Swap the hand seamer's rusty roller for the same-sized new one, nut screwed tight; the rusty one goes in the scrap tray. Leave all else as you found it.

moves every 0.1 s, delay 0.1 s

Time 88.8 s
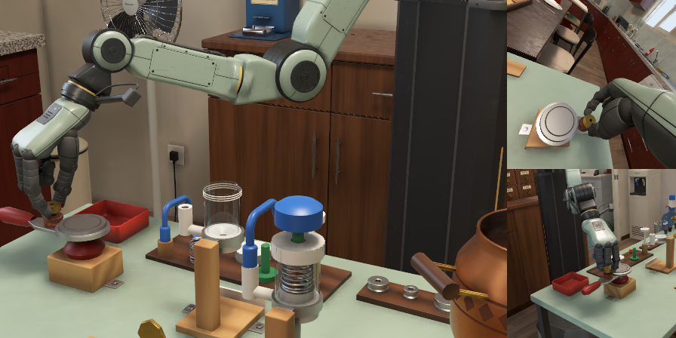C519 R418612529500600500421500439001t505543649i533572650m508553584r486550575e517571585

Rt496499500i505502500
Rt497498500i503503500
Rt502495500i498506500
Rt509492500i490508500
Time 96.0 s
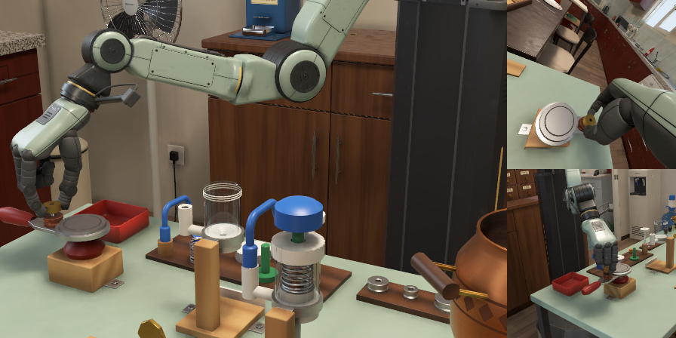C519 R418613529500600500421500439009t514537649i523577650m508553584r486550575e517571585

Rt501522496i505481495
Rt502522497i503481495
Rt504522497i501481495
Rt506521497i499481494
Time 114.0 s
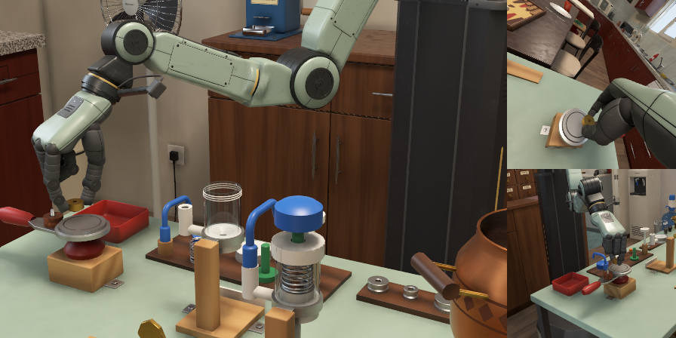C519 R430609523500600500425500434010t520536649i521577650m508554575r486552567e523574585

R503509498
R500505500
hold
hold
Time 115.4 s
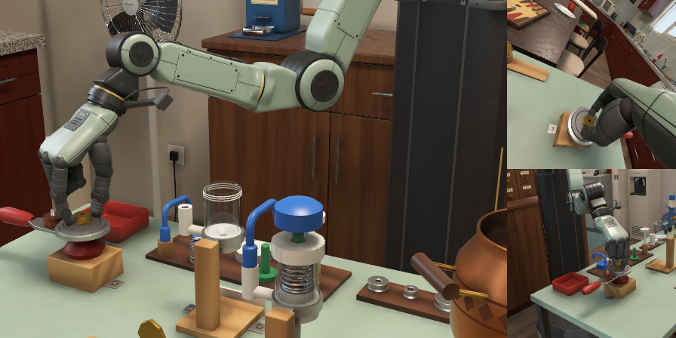C519 R432613522500600500426500433015t520533649i520581651m508554576r486552567e525575585

Rm500498509r500499506
Rm499500507r500499506
Rm499501505r500499506
Rm500500503
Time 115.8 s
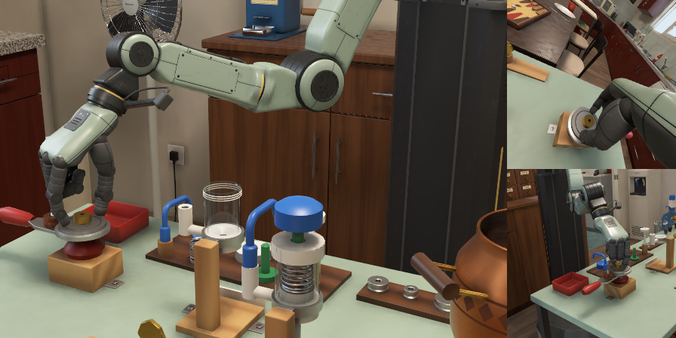C519 R432613522500600500426500433025t520525649i519588650m508552586r486549575e525575585

Rm500500502
hold
Rr500500501
R500496500
R500488500
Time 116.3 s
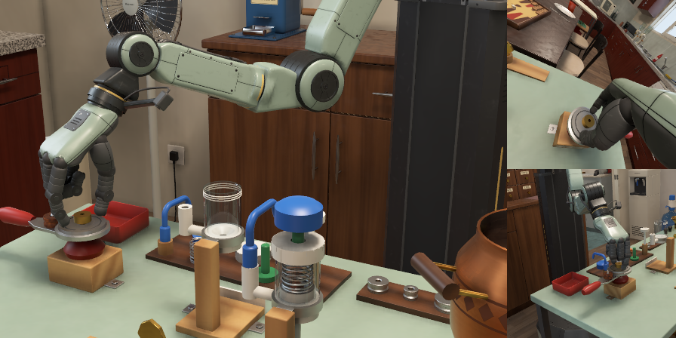C519 R432613522500600500426500433026t520525649i519588650m508552589r486549580e525575585

R494485504
R482488511
R473495515
R470502517
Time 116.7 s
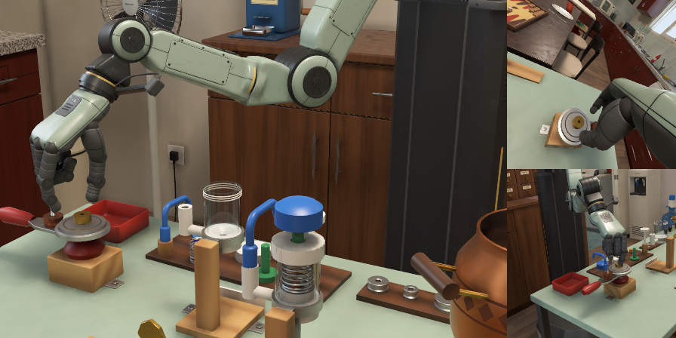C519 R427607525500600500426500433026t520525649i519588650m508552589r486549580e521573585

R477510513
R488517507
R497519502
R501515500
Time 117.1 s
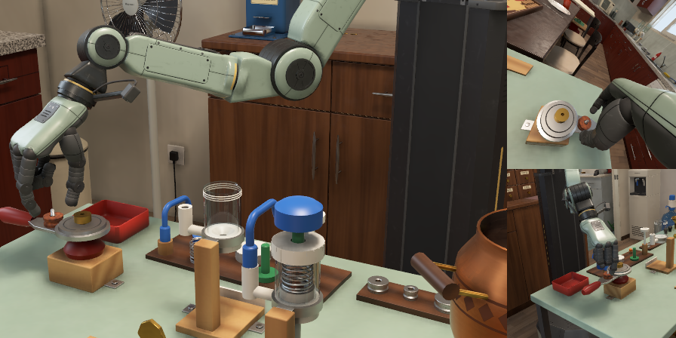C519 R418613529501600500426501433026t520525649i519588650m508552589r486549580e515570586

R501509500
R500504500
hold
hold
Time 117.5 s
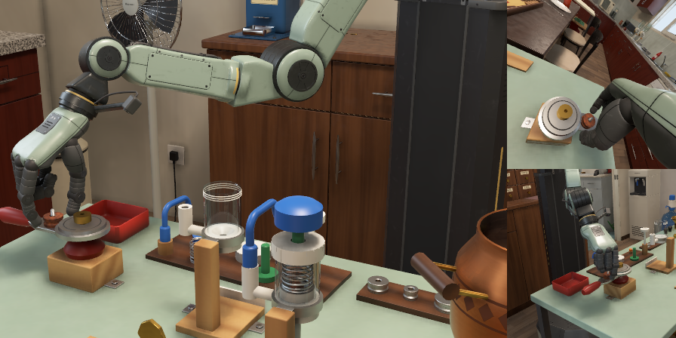C519 R418616529500600500426500433026t520525649i519588650m508552589r486549580e516571586

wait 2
Rt500504500i500497500
Rt500505500i501496500
Ri500496500
Rt499504500i500496500
Rt500504500i500496500
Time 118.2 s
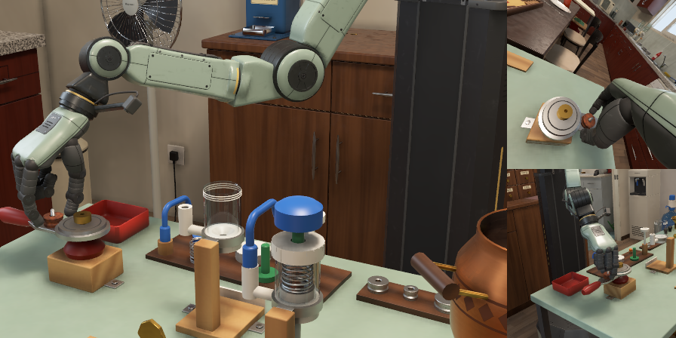C519 R418616529500600500426500433020t520529649i520585650m508552589r486549580e516571586

Rt500504500i501496500
Rt500504500i500496500
Rt500504500i500501500
Rt500504500
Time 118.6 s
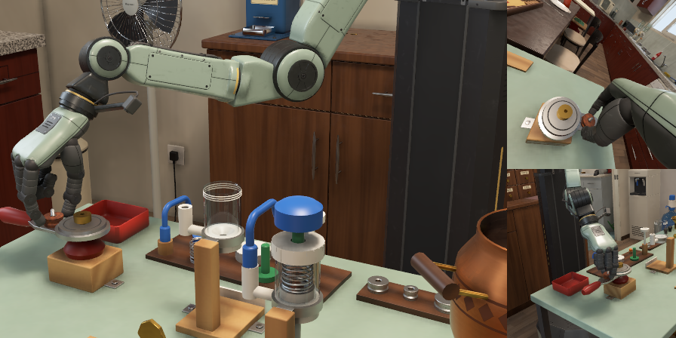C519 R418616529500600500426500433014t520534649i520582650m508552589r486549580e516571586

Rt500503499i500495499m500501500r500500499
Rt500506498i501489498m500500497r500500496
Rt501510497i502485497m500500496
Rt501511497m500500496r500500496
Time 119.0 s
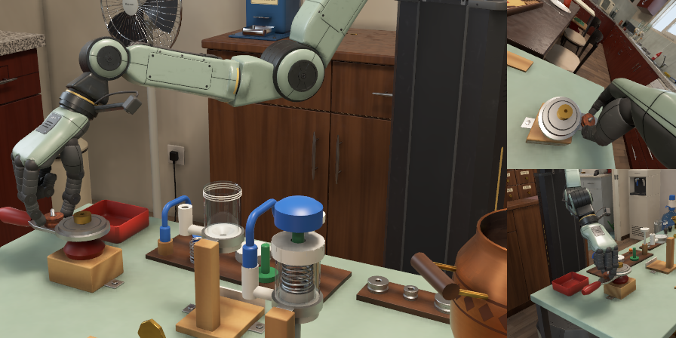C519 R418616529500600500426500433012t520535649i520581650m508552588r486549577e516571586

Rt501512497m500500496r500500497
Rm500500496r500500497
Rm500500496r500501497
Rm500500496r500501497
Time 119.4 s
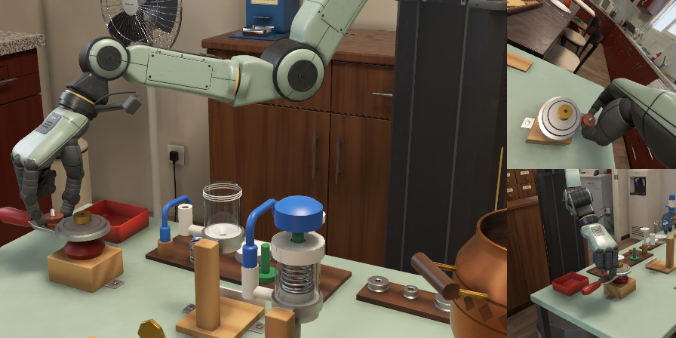C519 R418616529500600500426500433012t520536648i521581650m508552582r486549573e516571586

R500496500
R500489500m500500497r500501497
R500478501
R501469502m500501497r500501497
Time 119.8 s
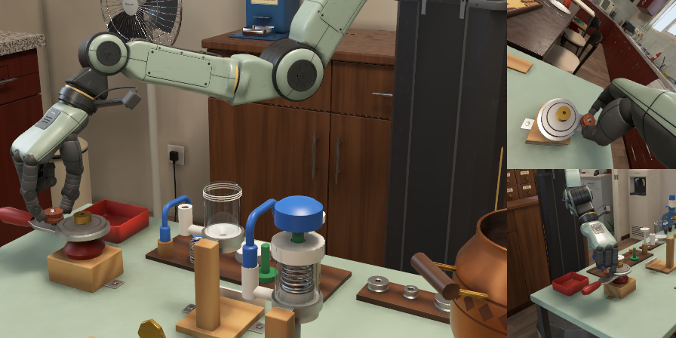C519 R418613529500600500426500433012t520536648i521581650m508552578r486550570e516571586

R504471512500502500500
R509482528500504500500
R514493542500506500500
R517499549500507499500
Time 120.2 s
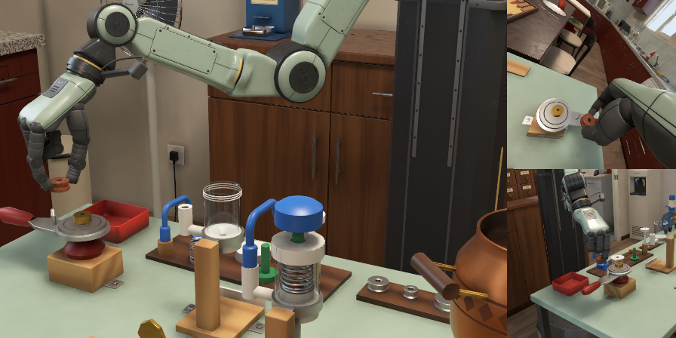C519 R421603537500600499423499436012t520536649i521581650m508553576r486551567e517572588

R517508550500508499500
R516518548501508500500
R515526544501507500500
R513530538501506499500
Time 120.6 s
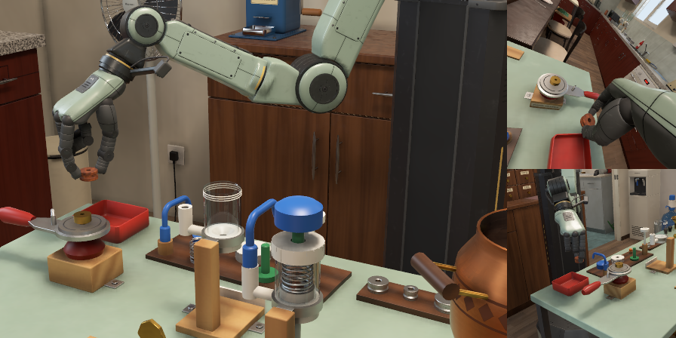C519 R428608559499600499416499446012t520536649i521581650m508553576r486551567e528579598

R510527529501505499500
R506519519501503500500
R503511510
R502504504500501500500
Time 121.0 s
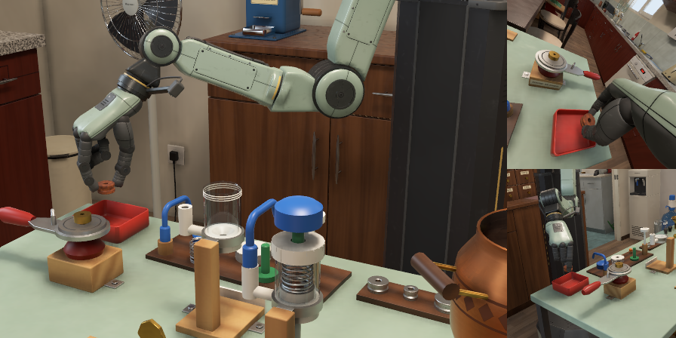C519 R432618570500600500413500451012t520536649i521581650m508553576r486551567e537583603

hold
hold
hold
R501506498
R502513496
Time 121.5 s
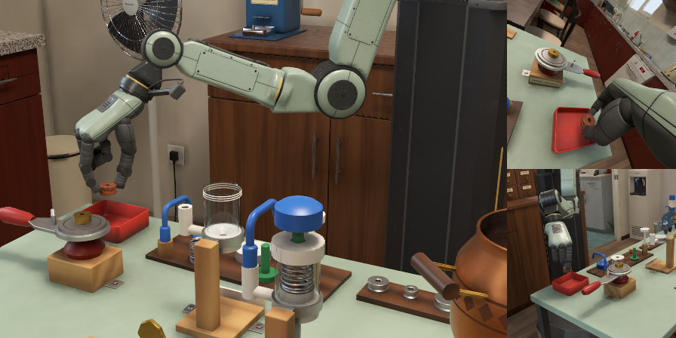C519 R432619571500600500412500452012t520536649i521581650m508553576r486551567e538583603

R502522496
R502528497
R501527499
R500521500
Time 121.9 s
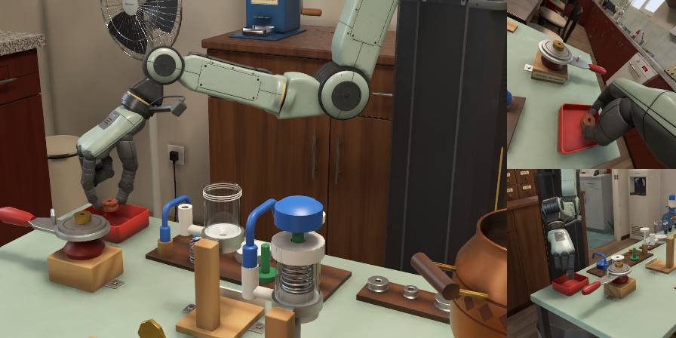C519 R433628569500600500412500452012t520536649i521581650m508553576r486551567e540584603

R500515500
R501510500
R501505500
hold
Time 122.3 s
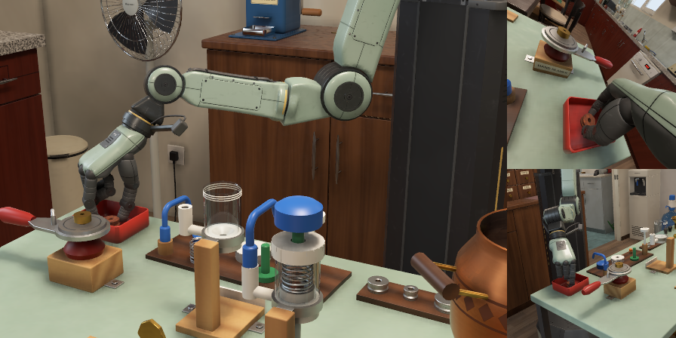C519 R433635569500600500412500452012t520536649i521581650m508553576r486551567e541584603

hold
Rt501506499i501494499
Rt500501500i500499500
Rt500499500i500501500
hold
Rt500499500i500501500
Rt500499500
Rt500497500i499503500
Ri500503500
Rt500496500i500502500m500499503r500499503
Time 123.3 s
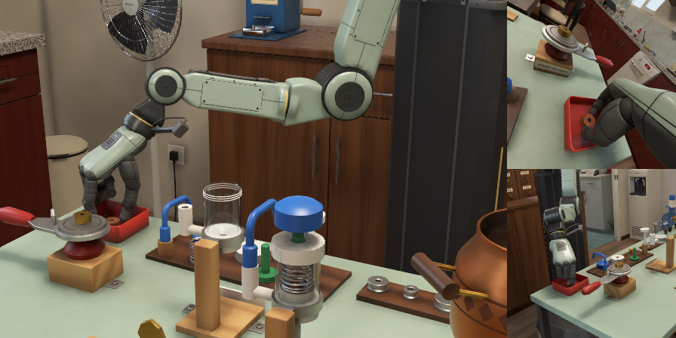C519 R433636569500600500412500452018t520532649i520584650m508553576r486551567e542584603

Ri500499500m500500507r500499506
Rt500498500m500500507r500498509
Rm500500507r500498508
Rt500499500m500500506
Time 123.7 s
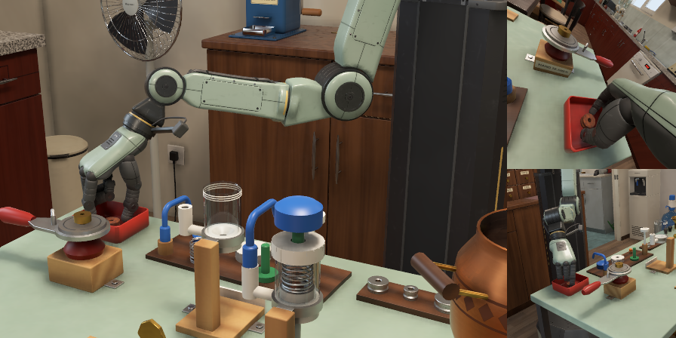C519 R433636569500600500412500452021t519529649i520585650m508553583r486549575e542584603

Rm500499504r500500503
R500496500m500500503
R500489500m500500502
R500478500
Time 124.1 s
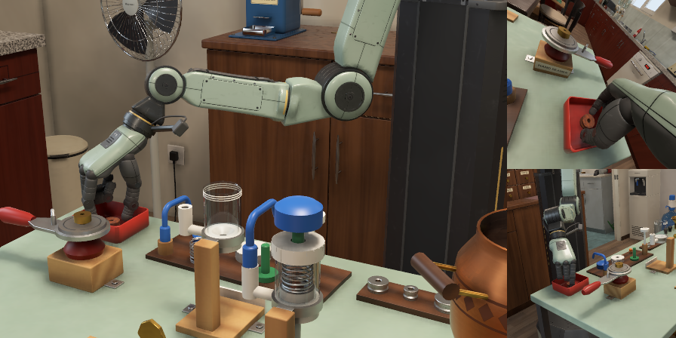C519 R433634569500600500412500452021t519528649i520584650m508552588r486548579e542584603

R500466499
R505459496499499501500
R514457491498498503500
R525462485496497506500
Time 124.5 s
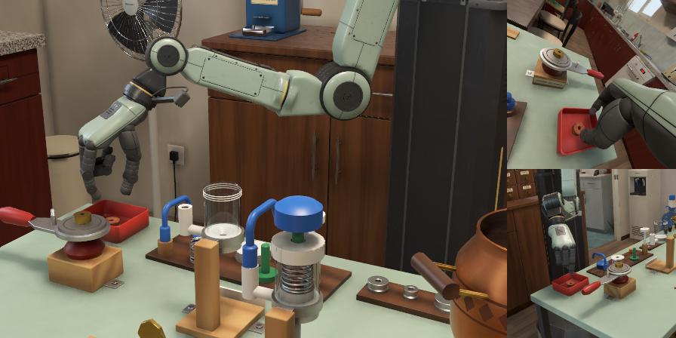C519 R434619568498600499413498451021t519528649i520584650m508552589r486548579e541584603

R534470479494496509500
R541479475493494511500
R543483474492494513500
R543485473493493511500
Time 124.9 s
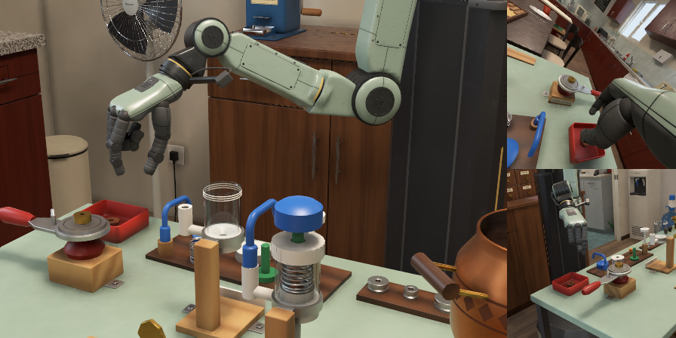C519 R449606558483598489418480446021t519528649i520584650m508552589r486548579e555587605

R543487472495492506500
R543488472498491501500
R543490472500490499500
R543491471501491498500
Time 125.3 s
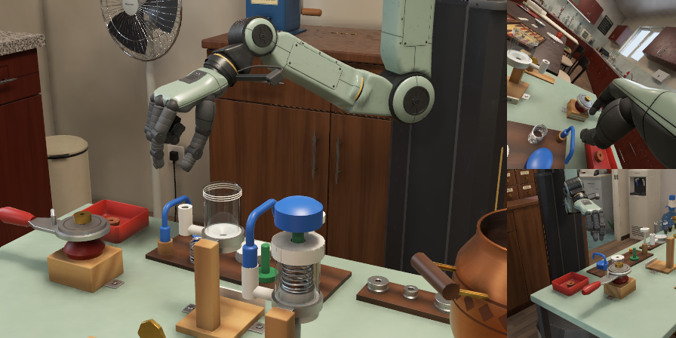C519 R468600546477596482427471438021t519528649i520584650m508552589r486548579e572588609

R543492471501491498500
R544493472501491498500
R544493472501491497500
R544495472501490497500
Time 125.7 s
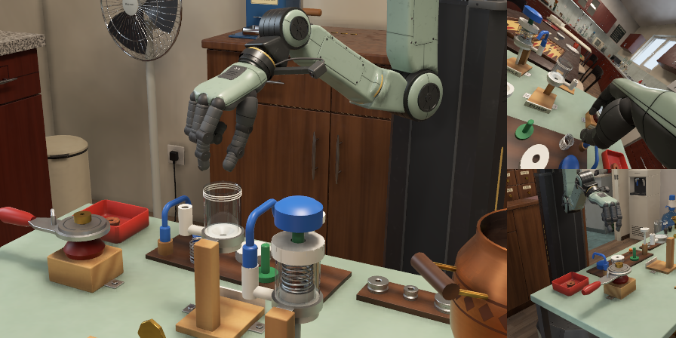C519 R487596534481596481435474429021t519528649i520584650m508552589r486548579e576587613

R544496473501490498500
R546497473502490497500
R546498474504488497500
R546500474505486497500
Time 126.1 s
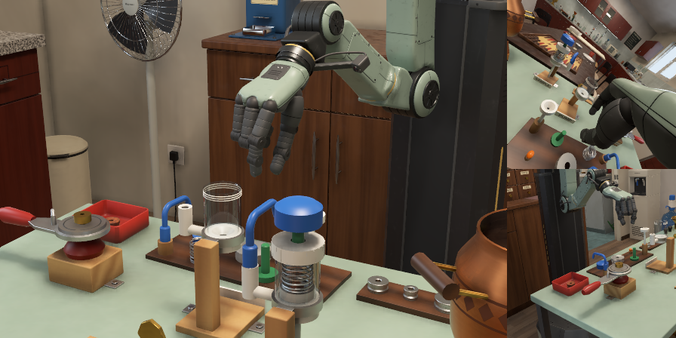C519 R507594523487598482445478419021t519528649i520584650m508552589r486548579e576587617

R546501475506486496500
R547503476506486496500
R547505476506486496500
R545512479506487496500
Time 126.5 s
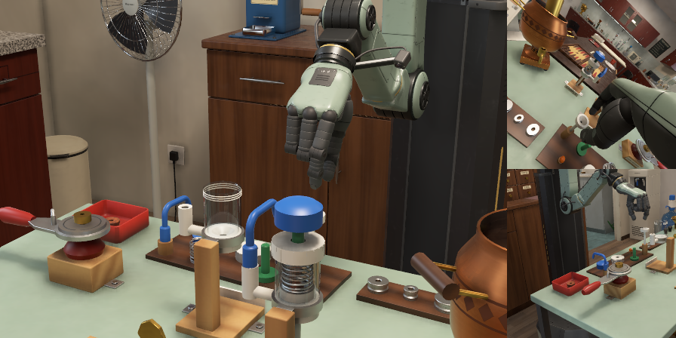C519 R528595512494599489463488408021t519528649i520584650m508552589r486548579e571588614

R540522482505488496500
R530533487504490497500
R518540493503493498500
R510537498502496498500
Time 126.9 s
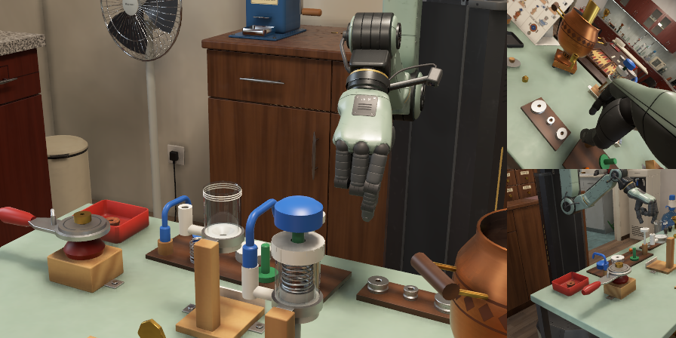C519 R543606506498600497478496403021t519528649i520584650m508552589r486548579e569588611

R505527500501498499500
R502515500
R501506500500499500500
hold
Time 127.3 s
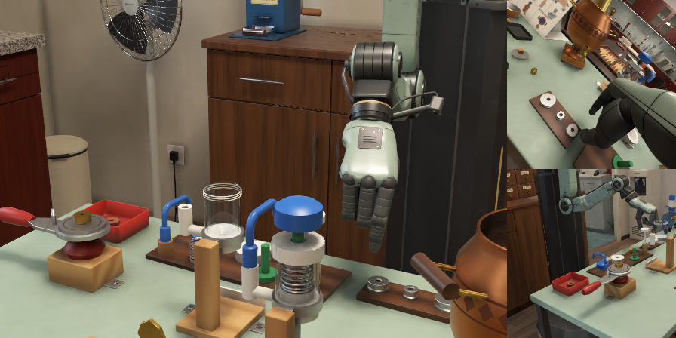C519 R545616506499600498481498402021t519528649i520584650m508552589r486548579e570588615

hold
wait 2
R501507501t500497500i499503500
R503515501t500496500i499504500
R504524501501500499500
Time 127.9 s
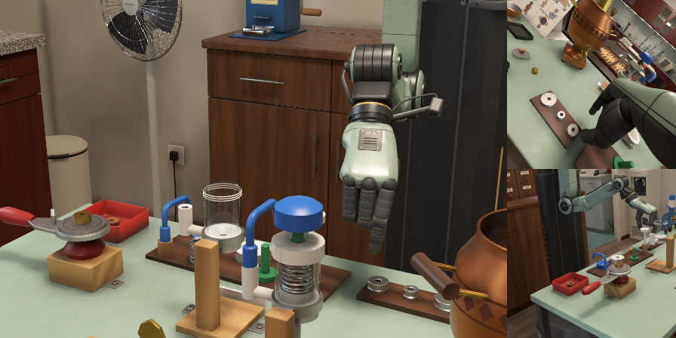C519 R545617506499600498481498402022t519528649i520585650m508552589r486548579e571588615

R504530502i500501500
R503529502501500500500
R501523501
R500516500
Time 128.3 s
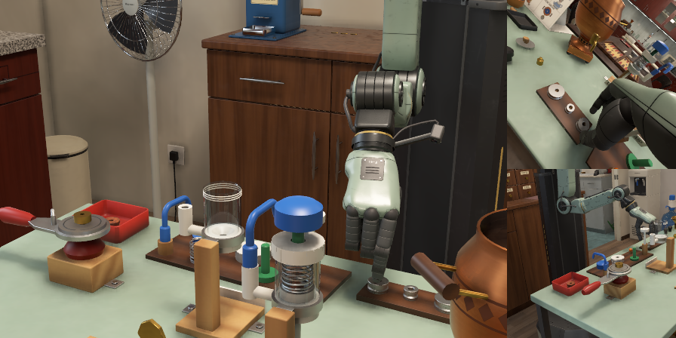C519 R547629507500600500481500402026t519525649i519588650m508552589r486548579e571587618

R500512500
R500506500
R500502500
hold
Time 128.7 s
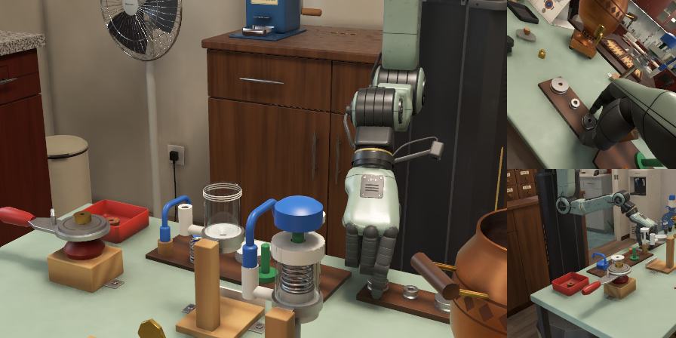C519 R547634507500600500481500402026t519525649i520588650m508552589r486548579e572587619

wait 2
Rt500504500i500495500
Rt500506500i500494500
Ri500494500
Rt500505500i501494500
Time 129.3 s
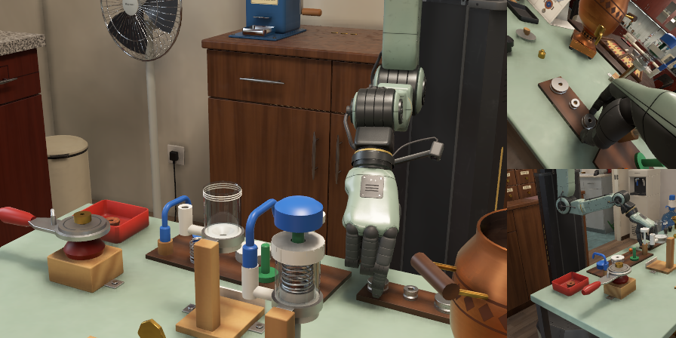C519 R547634507500600500481500402020t519529649i520583650m508552589r486548579e572587619

Rt500504500i501494500
Rt500504500i500498500
Rt500501500i500497500
Rt501505499i501493498m500500499r500500499
Rt501509498i502488497m500500496r500500496
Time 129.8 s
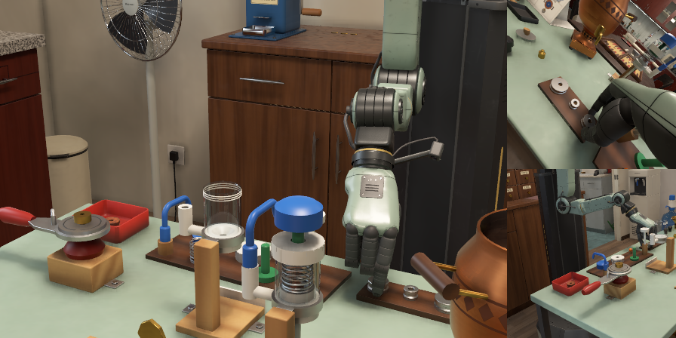C519 R547634507500600500481500402015t519532649i520580651m508552589r486548579e572587619

Rt501512497i502486496
Rm500500496r500500496
Rt501513497i502486497m500500496r500500497
Rm500500496r500501497
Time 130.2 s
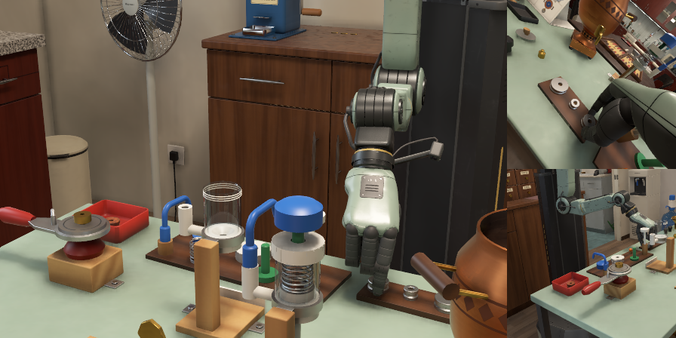C519 R547635507500600500481500402013t520533649i521578650m508552585r486549575e572587619

Ri502486496m500500496r500501497
hold
R500496500m500500496r500501497
R500489500
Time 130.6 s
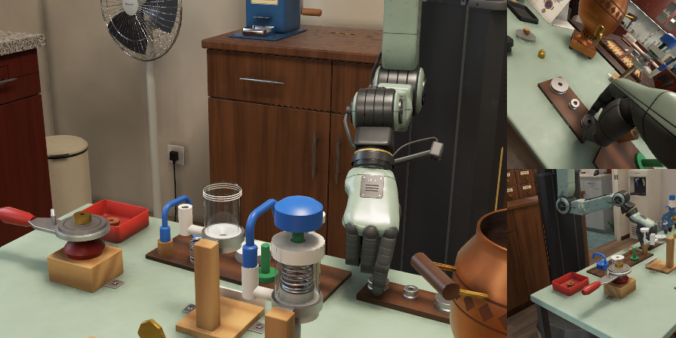C519 R547634506500600500481500402013t519533649i521578650m508553580r486550571e572587619

R500478500m500501497r500501497
R500466500
R499456499
R498450499499501500500
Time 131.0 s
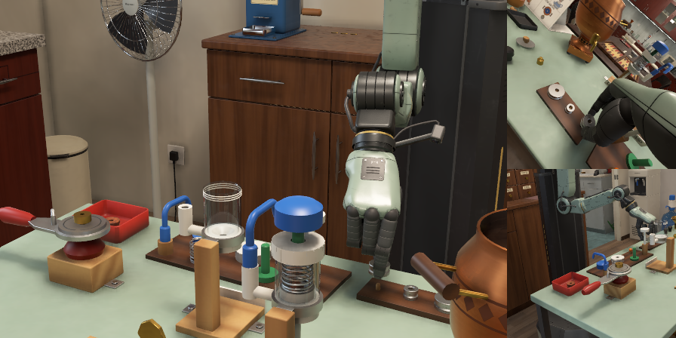C519 R547625507500600500481500402013t519533649i521578650m508553576r486551568e571587618

R495448500499502500500
R491449501499502500500
R481456505497504501500
R468467511494508502500
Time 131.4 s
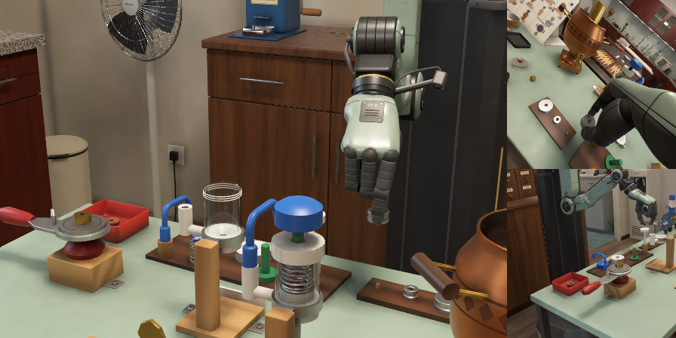C519 R545603506500600497479497402013t519533649i521578650m508554576r486551568e569588610

R458479516493510503500
R454490519493510503500
R452496519492510504500
R451498518492511504500
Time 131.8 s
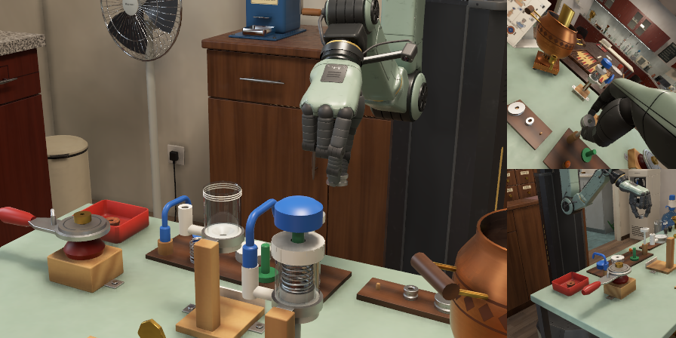C519 R528593512496599488466487407013t519533649i521578650m508554576r486551568e570588612

R451498518493511504500
R450499517493510504500
R450500515494509504500
R450500514496508503500
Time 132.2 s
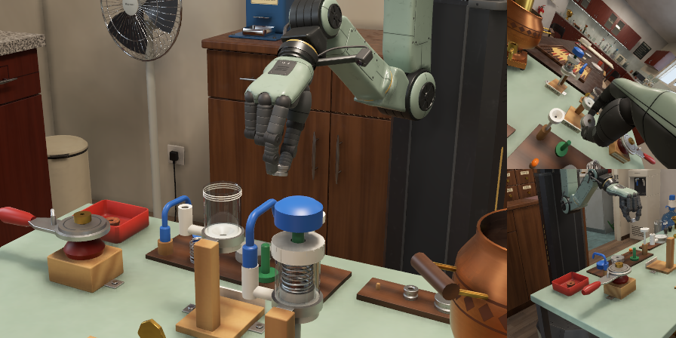C519 R506592519488597477453474415013t519533649i521578650m508554576r486551568e574588614

R449501513498507503500
R449502512498506503500
R449502511498506502500
R449502510498506502500
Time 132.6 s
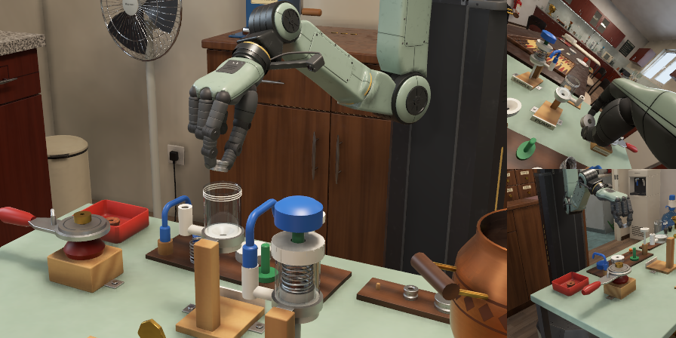C519 R483592525482595474446468422013t519533649i521578650m508554576r486551568e569588608

R449502509498506503500
R449503508498506503500
R449504506500506501500
R450505504503506498500
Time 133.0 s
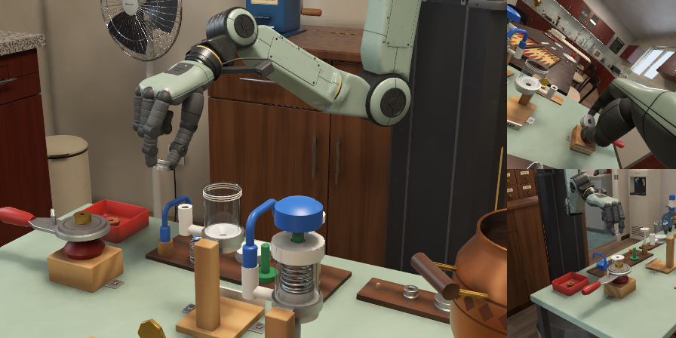C519 R460593529478593472441464428013t519533649i521578650m508554576r486551568e557587603

R451505502506506494500
R452505499510505491500
R453506497512505490500
R454507496511505490500
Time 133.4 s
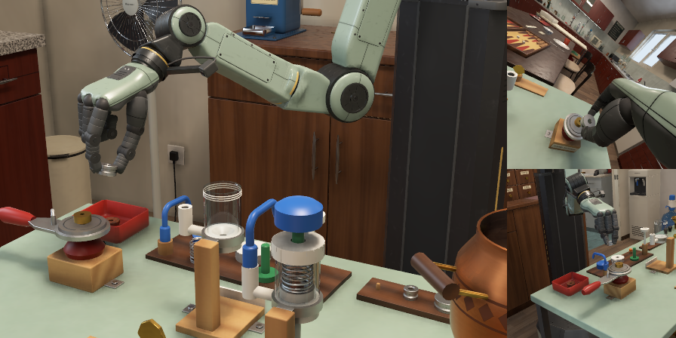C519 R439596530484597482432476430013t519533649i521578650m508554576r486551568e537582595

R458509496510504490500
R467515497508503493500
R478519497505502496500
R490519498503501498500
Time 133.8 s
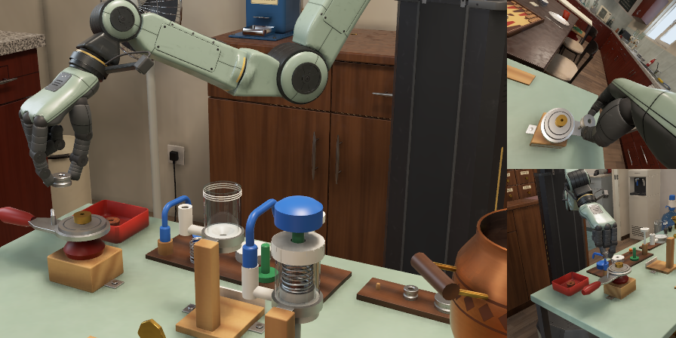C519 R421601529498600497426497432013t519533649i521578650m508554576r486551568e516571586

R497514499
R501508499
hold
hold
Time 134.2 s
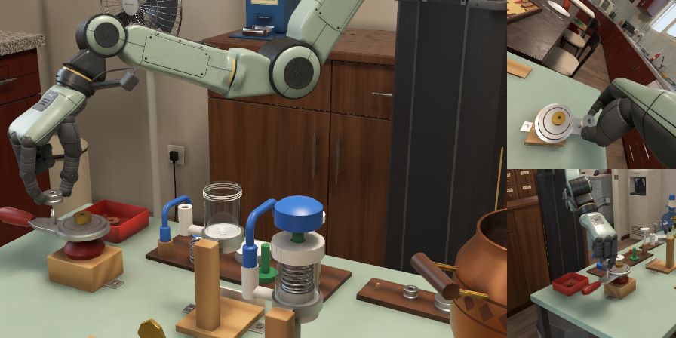C519 R418607529501600500426500433013t519533649i521578650m508554576r486551568e514569585

R499503500
R499508499
R499510499
R500510500
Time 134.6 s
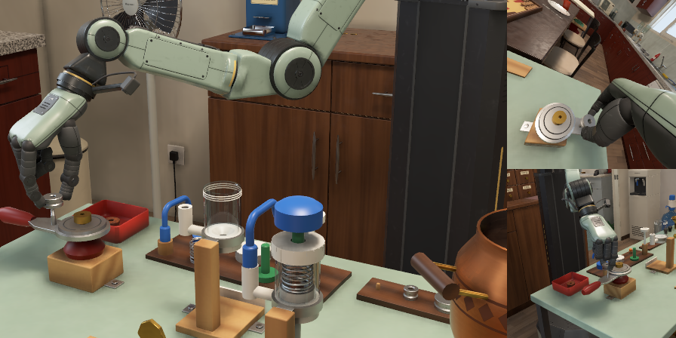C519 R418609529500600500426500433013t519533649i521578650m508554576r486551568e515570585

R501511500
R501511500
R500511500
R500511501
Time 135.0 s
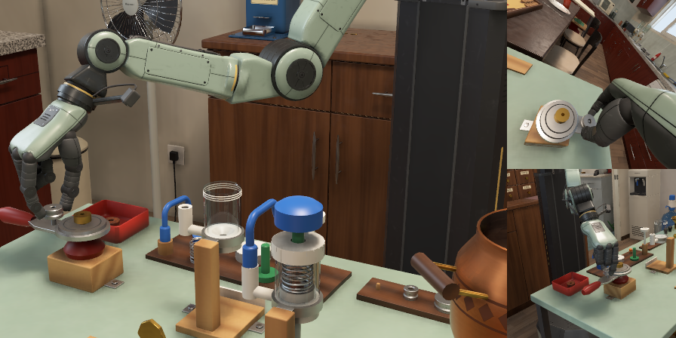C519 R418614529500600500426500433013t519533649i521578650m508554576r486551568e515570586

R501506501
hold
hold
Rt501507499i501493499
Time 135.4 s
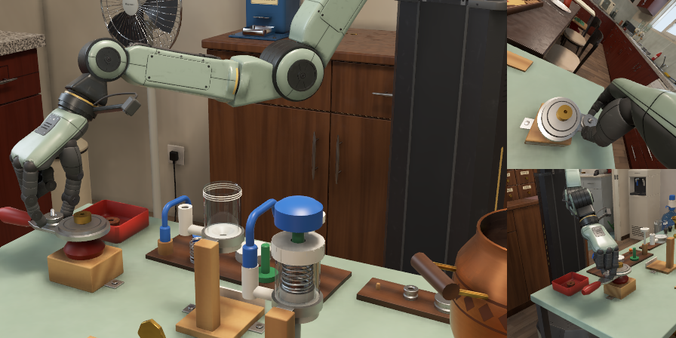C519 R418617529500600500426500433013t519533649i521578650m508554576r486551568e516570586

Rt500499500i500499500
Ri500500499
Rt500499500i500500499
Rt500499500
R500500500t500498500i500501500
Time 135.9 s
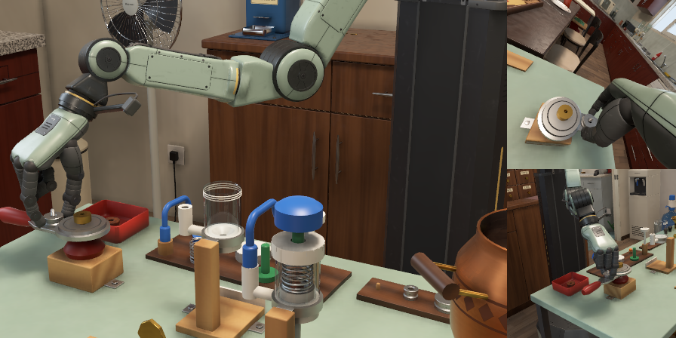C519 R418617529500600500426500433016t519532649i520581650m508554576r486551568e516571586

Rt500495500i499504500m500500501r500500501
Rt500495500i499506500m500499506r500498506
Ri499504500m500500507r500499506
Rm500500507r500499507
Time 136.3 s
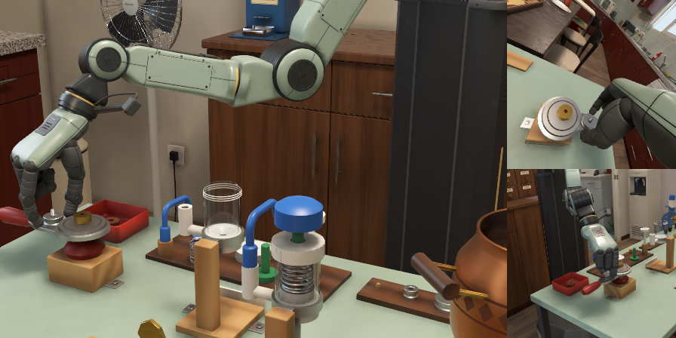C519 R418617529500600500426500433023t519527649i520585650m508553580r486549571e516570586

Rm499500507r500499506
Rm500500503r500499505
Rm500500503
Ri500499500m500500502
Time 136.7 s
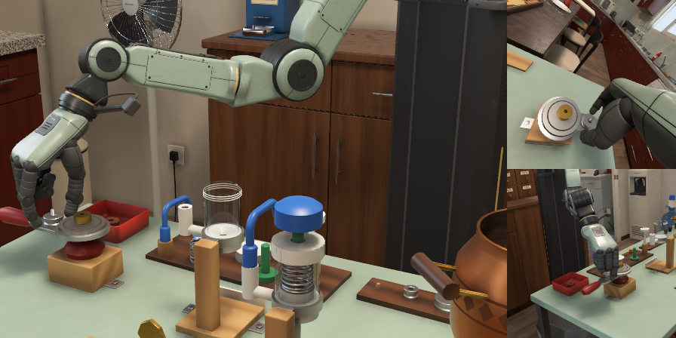C519 R418617529500600500426500433024t519527649i519586650m508553587r486548579e516570586

hold
Rm500500502
R500496500
R500491500
R501484499
